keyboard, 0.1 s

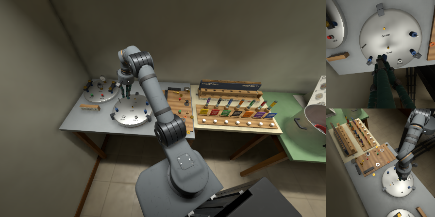R -265 652 643, -22 97 -4, 89 22 39, 22. Base. Head -28 51. Camera 832, 0 78 63, 100 0 0

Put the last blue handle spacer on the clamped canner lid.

> a20 r2 w11 k1 e5 j1 x8
